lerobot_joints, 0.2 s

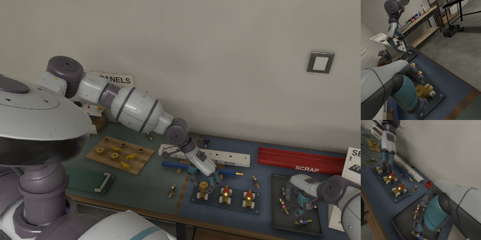R joints 111 66 -118 99 113 -26 -30, 689 -323 97, 3 12 -99, 70 70 11, 28, tips 21 24 153, 22 91 155, 9 54 93. L joints 110 36 -120 104 102 -27 -26, 619 5 58, 1 1 -100, -14 99 1, 39, tips 21 -29 153, 34 -88 154, 9 -88 155. Torso joints 524. Base. Camera -62 -386 954, 66 47 -59, 56 -82 -3
{"right_j1.pos": 110.5, "right_j2.pos": 66.3, "right_j3.pos": -118.0, "right_j4.pos": 99.5, "right_j5.pos": 113.4, "right_j6.pos": -26.2, "right_j7.pos": -30.0, "right_grip.pos": 24, "right_thumb_x.pos": 21.1, "right_thumb_y.pos": 24.5, "right_thumb_z.pos": 153.4, "right_index_x.pos": 21.7, "right_index_y.pos": 91.5, "right_index_z.pos": 154.6, "right_middle_x.pos": 8.8, "right_middle_y.pos": 54.4, "right_middle_z.pos": 92.7, "left_j1.pos": 109.6, "left_j2.pos": 35.9, "left_j3.pos": -120.2, "left_j4.pos": 103.7, "left_j5.pos": 102.4, "left_j6.pos": -27.2, "left_j7.pos": -26.5, "left_grip.pos": 32, "left_thumb_x.pos": 20.8, "left_thumb_y.pos": -28.7, "left_thumb_z.pos": 152.9, "left_index_x.pos": 33.6, "left_index_y.pos": -87.6, "left_index_z.pos": 154.5, "left_middle_x.pos": 9.3, "left_middle_y.pos": -87.7, "left_middle_z.pos": 154.5, "t1.pos": 524.5, "forward.pos": 0.0, "left.pos": 0.0, "turn_left.pos": 0.0}

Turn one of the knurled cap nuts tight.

{"right_j1.pos": 110.7, "right_j2.pos": 66.4, "right_j3.pos": -118.0, "right_j4.pos": 99.6, "right_j5.pos": 113.3, "right_j6.pos": -26.2, "right_j7.pos": -29.9, "right_grip.pos": 23, "right_thumb_x.pos": 21.2, "right_thumb_y.pos": 25.3, "right_thumb_z.pos": 153.0, "right_index_x.pos": 21.6, "right_index_y.pos": 90.8, "right_index_z.pos": 154.6, "right_middle_x.pos": 8.8, "right_middle_y.pos": 54.6, "right_middle_z.pos": 92.8, "left_j1.pos": 114.5, "left_j2.pos": 34.3, "left_j3.pos": -126.9, "left_j4.pos": 106.8, "left_j5.pos": 88.8, "left_j6.pos": -20.8, "left_j7.pos": -3.3, "left_grip.pos": 32, "left_thumb_x.pos": 21.1, "left_thumb_y.pos": -29.2, "left_thumb_z.pos": 152.9, "left_index_x.pos": 33.6, "left_index_y.pos": -87.7, "left_index_z.pos": 154.6, "left_middle_x.pos": 9.4, "left_middle_y.pos": -87.3, "left_middle_z.pos": 154.5, "t1.pos": 524.2, "forward.pos": 0.0, "left.pos": 0.1, "turn_left.pos": 0.0}
